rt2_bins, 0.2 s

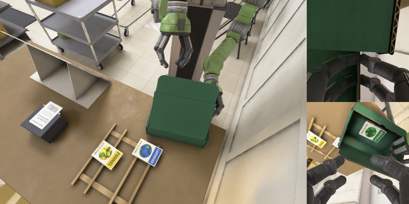R 481 -67 1066, 50 8 -86, -43 88 -17, 39, tips 18 -28 147, 18 28 147, -18 27 147, -18 -28 147. L 559 110 896, 99 4 -16, -5 100 -4, 0, tips 18 8 143, 18 -5 143, -18 -6 143, -18 7 143. Base. Camera 902 -30 1460, -53 -13 -84, -24 97 0

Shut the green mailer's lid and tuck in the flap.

0 137 142 144 115 134 153 172 128 128 128 128 128 128 128 129 128 128 128 128 128 128 128 128 128 128 255 128 128 128 128 128 128 128 128 128 128 128 128 128 128 128
